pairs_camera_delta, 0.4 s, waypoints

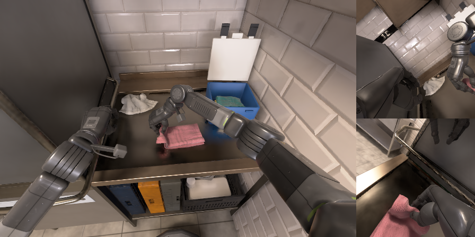R -84 63 708, 1 69 72, -99 10 -8, 4, tips 13 34 125, 21 52 126, 1 52 127, -13 47 121, -28 48 109. L -224 11 543, -1 11 99, 1 99 -11, 19, tips 15 -30 124, 21 -64 125, 4 -64 125, -13 -64 122, -28 -65 109. Base. Head -6 46. Camera 1475, 0 -70 -72

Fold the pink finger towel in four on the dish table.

R: position x=+11 y=-8 z=-6 rotation rx=-0.7 ry=-2.3 rz=+2.3 grip=-4 thumb thumb_x=+6 thumb_y=+40 thumb_z=-20 index index_x=-2 index_y=-24 index_z=-11 middle middle_x=+4 middle_y=-14 middle_z=-7 ring ring_x=+0 ring_y=+0 ring_z=+0 little little_x=+0 little_y=+0 little_z=+0 | L: position x=+0 y=+0 z=+0 rotation rx=-0.2 ry=-0.1 rz=+0.0 thumb thumb_x=+0 thumb_y=+0 thumb_z=+0 index index_x=+0 index_y=+0 index_z=+0 middle middle_x=+0 middle_y=+0 middle_z=+0 ring ring_x=+0 ring_y=+0 ring_z=-1 little little_x=+0 little_y=+0 little_z=+0 | head pan=+0.9 tilt=+0.1
